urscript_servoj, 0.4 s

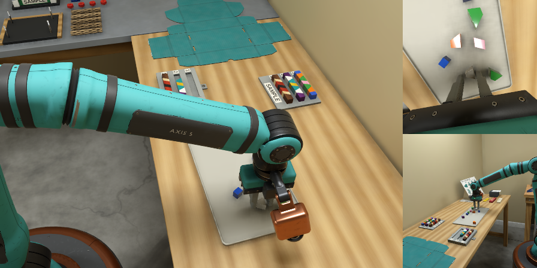R joints 28 4 108 0 67 89, 606 -287 33, 0 0 -100, 89 -46 0, 29. Camera 215 -580 758, 41 55 -73, 80 -60 0
servoj([0.4867, 0.0758, 1.8923, 0.0053, 1.1710, 1.5555])
rq_move(188)

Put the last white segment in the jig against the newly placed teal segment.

servoj([0.4872, 0.0798, 1.9018, 0.0053, 1.1572, 1.5551])
